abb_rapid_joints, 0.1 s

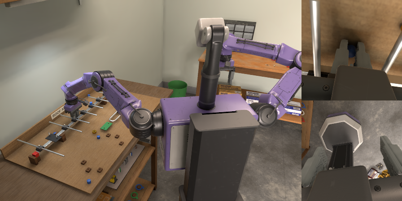R joints 151 51 60 117 -12 -115 95, 380 -189 300, 0 0 -100, 0 -100 0, 94. L joints 116 30 -28 54 35 -70 33, 516 616 27, 0 0 -100, 87 -50 0, 15. Torso joints 645. Base. Camera -676 287 859, 85 -9 -52, -11 -99 -1
T_ROB_R: MoveAbsJ [150.7,51.4,60.4,117.1,-11.8,-114.6,95.1], vmax, fine, tool0;
T_ROB_R: g_MoveTo 94.0;
T_ROB_L: MoveAbsJ [115.6,29.8,-28.2,54.4,35.2,-69.5,33.0], vmax, fine, tool0;
T_ROB_L: g_MoveTo 15.4;
Set_torso [644.8];
Set_base [0.0,0.0,0.0];

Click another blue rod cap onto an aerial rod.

T_ROB_R: MoveAbsJ [150.8,51.4,60.4,117.2,-11.8,-114.6,95.1], vmax, fine, tool0;
T_ROB_L: MoveAbsJ [117.4,29.4,-29.0,55.1,35.0,-70.6,33.5], vmax, fine, tool0;
T_ROB_L: g_MoveTo 0.0;
Set_base [-0.1,0.0,0.0];
